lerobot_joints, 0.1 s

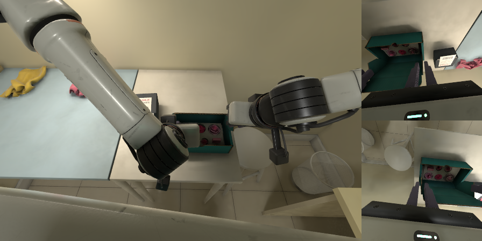R joints 117 33 -128 131 -118 59 103, 435 -126 157, 45 6 -89, -6 100 3, 18. L joints 109 7 -124 133 -129 84 143, 407 67 151, 66 8 -74, -15 99 -3, 18. Torso joints 388. Base. Head 7 55. Camera 141 9 566, 57 7 -82, 13 -99 0
{"right_j1.pos": 117.1, "right_j2.pos": 33.0, "right_j3.pos": -128.5, "right_j4.pos": 130.8, "right_j5.pos": -118.1, "right_j6.pos": 58.6, "right_j7.pos": 102.7, "right_grip.pos": 14, "left_j1.pos": 108.8, "left_j2.pos": 7.1, "left_j3.pos": -124.3, "left_j4.pos": 132.6, "left_j5.pos": -129.0, "left_j6.pos": 84.5, "left_j7.pos": 143.0, "left_grip.pos": 14, "t1.pos": 387.7, "forward.pos": 0.0, "left.pos": 0.0, "turn_left.pos": 0.0, "pan.pos": 7.3, "tilt.pos": 55.1}

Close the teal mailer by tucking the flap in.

{"right_j1.pos": 117.7, "right_j2.pos": 39.1, "right_j3.pos": -125.6, "right_j4.pos": 133.7, "right_j5.pos": -116.1, "right_j6.pos": 61.7, "right_j7.pos": 98.0, "right_grip.pos": 14, "left_j1.pos": 111.2, "left_j2.pos": 9.2, "left_j3.pos": -123.4, "left_j4.pos": 137.5, "left_j5.pos": -127.6, "left_j6.pos": 85.9, "left_j7.pos": 143.6, "left_grip.pos": 14, "t1.pos": 387.0, "forward.pos": -0.1, "left.pos": 0.0, "turn_left.pos": 0.0, "pan.pos": 7.3, "tilt.pos": 55.1}
